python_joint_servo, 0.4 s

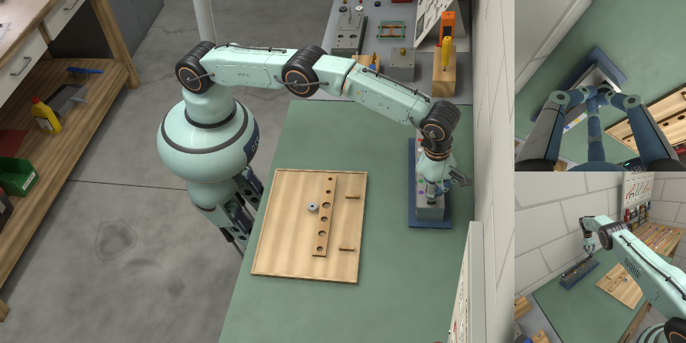R joints 20 66 33 2 76 141, 661 -242 110, 1 1 -100, -95 -32 -1, 3, tips 0 -14 147, -2 1 139, -8 -9 140. Torso joints 318. Base. Camera 613 -1221 1270, -27 63 -72, 96 23 -16
arm.servo_j([0.354, 1.159, 0.581, 0.036, 1.329, 2.456])
arm.gripper.move(0.003)
arm.move_thumb(0.000, -0.014, 0.147)
arm.move_index(-0.002, 0.001, 0.139)
arm.move_middle(-0.008, -0.009, 0.140)
torso.move(0.318)
base.move(0.000, 0.000, 0.000)

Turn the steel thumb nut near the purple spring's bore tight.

arm.servo_j([0.360, 1.164, 0.580, 0.024, 1.332, 2.328])
arm.gripper.move(0.035)
arm.move_thumb(0.000, -0.027, 0.146)
arm.move_index(0.023, 0.013, 0.147)
arm.move_middle(-0.025, 0.012, 0.147)
